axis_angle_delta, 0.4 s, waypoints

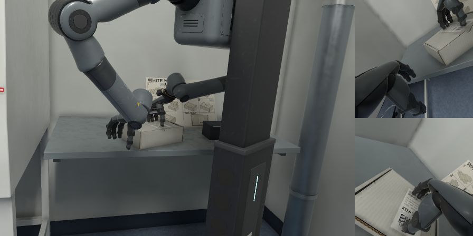R 403 -95 898, -1 1 -100, 99 -14 -1, 74, tips 17 2 124, 28 92 124, 6 93 125, -17 92 121. L 300 179 881, 17 -3 -99, -98 14 -17, 71, tips 17 -3 124, 28 -90 125, 6 -90 125, -16 -90 121. Base. Camera -540 841 1224, 64 -74 -22, -74 -67 8

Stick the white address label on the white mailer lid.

right position: 0.3 0.0 -0.1; rotation: 0.58 -0.81 0.07 0.2; gripper: 7.3; thumb: 0.0 0.0 0.0; index: 0.0 0.1 0.0; middle: 0.0 0.0 0.0; ring: 0.0 0.0 0.0
left position: 0.0 0.0 0.0; gripper: 7.0; thumb: 0.0 0.0 0.0; index: 0.0 0.1 0.0; middle: 0.0 0.1 0.0; ring: 0.0 0.0 0.0
base: 0.0 0.0 0.0
